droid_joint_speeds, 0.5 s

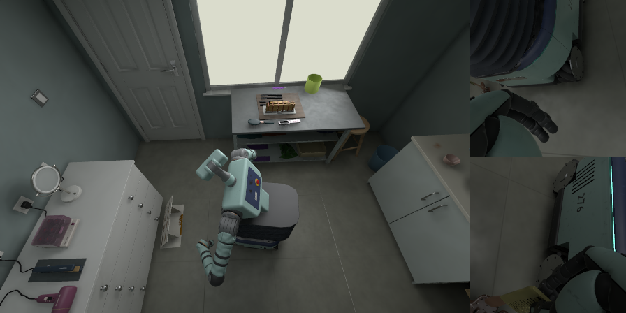R joints 5 41 -37 85 58 -49 -117, 203 -298 206, 37 -8 -93, -76 55 -35, 0, tips 12 33 104, 18 44 105, 4 46 105. L joints 29 63 -50 106 -138 59 74, 359 280 325, 32 19 -93, 59 73 35, 30, tips 13 -18 104, 18 -60 105, 3 -61 105. Torso joints 7. Base. Camera 58 531 1996, 10 -56 -82, -99 -12 -4

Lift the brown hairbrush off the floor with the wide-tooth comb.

[0.00, 0.00, 0.00, 0.00, 0.00, 0.00, 0.00, 1.00, 0.000, 0.000, 0.000, 0.000, 0.000, 0.000, 0.000, 0.000, 0.000, 0.46, -0.44, -0.82, -0.42, 1.25, -1.39, -1.23, 0.62, 0.000, 0.000, 0.000, 0.000, 0.000, 0.000, 0.000, 0.000, 0.000, 0.000, 0.000, 0.000, 0.000]
